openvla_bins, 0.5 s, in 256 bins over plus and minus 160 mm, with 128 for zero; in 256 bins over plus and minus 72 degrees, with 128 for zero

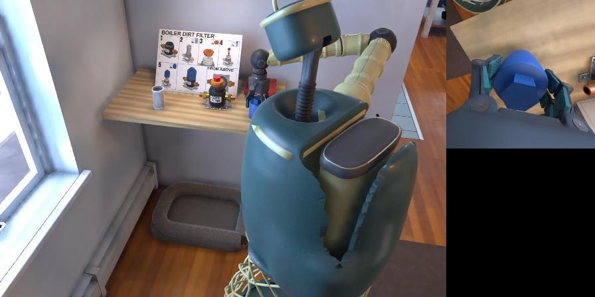R 157 -187 1795, 1 80 60, -71 -42 57, 78. Base. Camera 987, 0 -80 -60

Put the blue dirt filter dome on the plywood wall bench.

127 131 130 128 128 128 254 128 128 128
